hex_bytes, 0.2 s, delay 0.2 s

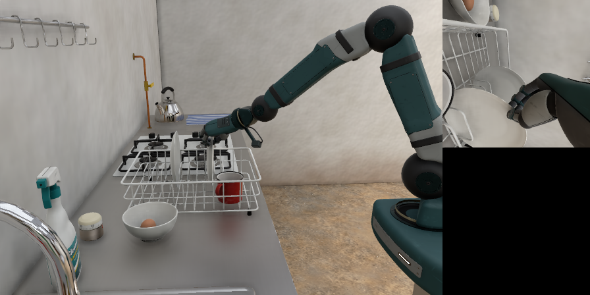R -34 324 1076, -20 67 71, -98 -15 -13, 0, tips 16 45 123, 23 59 124, 7 59 124. Camera 1435, 0 30 95, 100 2 0

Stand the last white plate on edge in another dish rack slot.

800800800800800800FFF7F480480280B80E804800800800
